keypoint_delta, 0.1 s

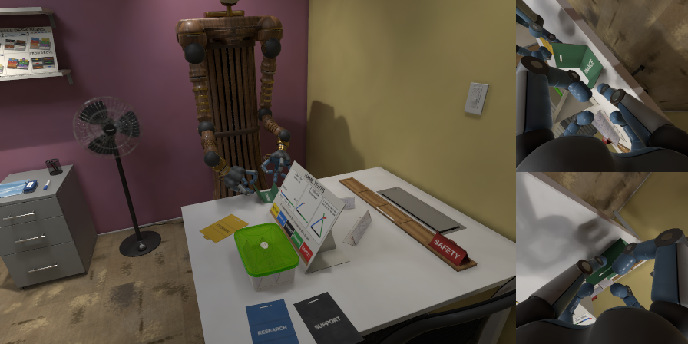R -75 772 1421, 65 75 12, 74 -66 13, 15, tips 0 0 178, 34 0 132, 0 35 132, -34 0 132. L 61 762 1523, -23 67 -71, -22 67 71, 15, tips 0 1 179, 34 0 132, 0 -34 132, -34 0 132. Base. Camera 814, -2 42 91, 100 5 0

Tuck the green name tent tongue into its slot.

R502500498495503500503497495i500500501m500500500r500500500 L522498487494498501493498501t500500500i500500500m500500499r500501501 B500500500
